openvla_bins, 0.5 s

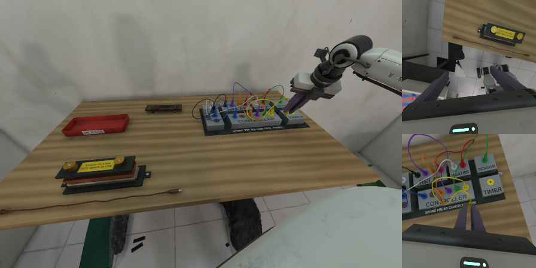R 367 -102 593, -2 40 92, 97 22 -8, 12. L -449 75 146, 0 75 66, 88 -32 36, 128. Base. Head -29 42. Camera 439, 0 -75 -66

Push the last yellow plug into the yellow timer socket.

190 100 171 186 128 93 0 128 128 128 128 128 128 255 128 128 128 128 128
